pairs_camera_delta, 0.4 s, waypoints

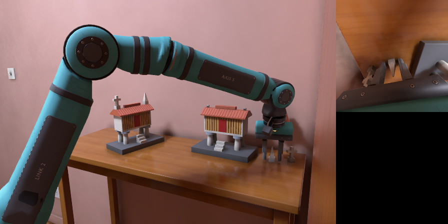R 354 150 858, 10 93 35, -93 -4 36, 34. Camera 349, -4 -98 -20

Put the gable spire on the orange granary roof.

position x=+0 y=-4 z=-1 rotation rx=+0.0 ry=-0.2 rz=-0.5 grip=-34
